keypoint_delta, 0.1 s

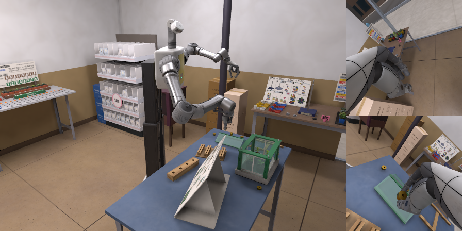R 355 694 1495, 0 100 1, 31 0 95, 10, tips 16 33 134, 17 68 135, 7 48 68, -11 47 60. L 542 466 2111, 0 100 0, -100 0 2, 18, tips 16 -34 134, 26 -68 135, 7 -68 135, -11 -44 71. Base. Camera 851, -1 37 93, 100 2 0

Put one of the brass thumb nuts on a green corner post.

R542474464500499509498499490t501513496i502487496m500500500r500500500 L500500500495500500504500500t500500500m500500500r500500500 B500500500
